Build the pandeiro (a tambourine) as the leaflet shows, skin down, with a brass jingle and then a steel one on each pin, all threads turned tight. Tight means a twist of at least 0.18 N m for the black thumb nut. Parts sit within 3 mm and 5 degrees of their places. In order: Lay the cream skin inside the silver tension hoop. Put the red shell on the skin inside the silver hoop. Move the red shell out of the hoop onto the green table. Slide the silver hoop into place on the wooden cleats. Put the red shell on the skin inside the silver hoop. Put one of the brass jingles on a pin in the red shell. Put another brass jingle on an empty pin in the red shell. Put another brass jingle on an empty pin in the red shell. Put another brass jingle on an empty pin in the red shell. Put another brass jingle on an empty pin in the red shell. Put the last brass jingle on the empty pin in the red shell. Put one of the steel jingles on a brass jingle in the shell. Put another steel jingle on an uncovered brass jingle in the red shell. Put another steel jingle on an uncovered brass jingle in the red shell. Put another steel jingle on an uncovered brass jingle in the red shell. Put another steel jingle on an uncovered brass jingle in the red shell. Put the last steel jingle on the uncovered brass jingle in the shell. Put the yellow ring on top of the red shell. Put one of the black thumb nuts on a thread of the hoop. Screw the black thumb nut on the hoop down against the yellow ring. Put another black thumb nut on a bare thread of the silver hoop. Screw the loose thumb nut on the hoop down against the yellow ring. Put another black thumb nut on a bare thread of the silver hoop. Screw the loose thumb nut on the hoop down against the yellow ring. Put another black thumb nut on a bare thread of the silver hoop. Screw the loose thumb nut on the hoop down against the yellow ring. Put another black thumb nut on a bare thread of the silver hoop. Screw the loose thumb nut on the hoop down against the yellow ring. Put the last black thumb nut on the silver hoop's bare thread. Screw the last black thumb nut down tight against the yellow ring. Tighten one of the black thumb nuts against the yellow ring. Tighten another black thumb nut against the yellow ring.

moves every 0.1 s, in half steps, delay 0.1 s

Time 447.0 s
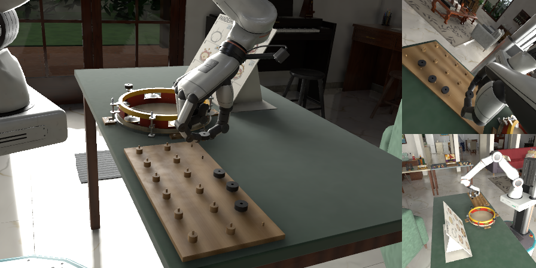C522 R507584461500600500422500437007t524545654i525586656m509562594r486558584l470558576e443460473

R476482606498430499500
R476498604498428499500m500501497r500501497l500501497
R478500598500428500500m500502498r500502498
R481498588502430501500
R482498586502428501500
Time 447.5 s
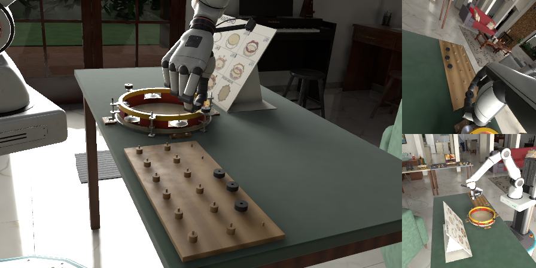C522 R502580488500600499478499402008t524545654i525585656m509563589r486560580l469559572e429454484

R480498584502428501500
R481498580502430501500
R481496580503428499500
R482498578503430499500
R484498579503428499500
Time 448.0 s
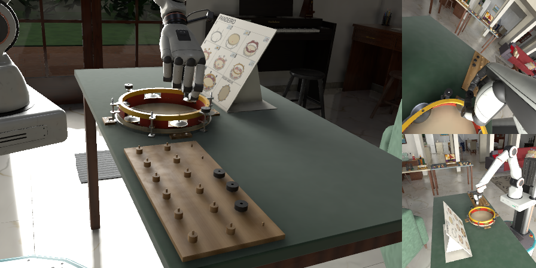C522 R497580511500600499546499411008t524545654i525585656m509564589r486560580l469559572e416450486

R484498579502428501500
R484498579502430501500
R483498581504430499500
R482498586504428499500
R481498588504428501500
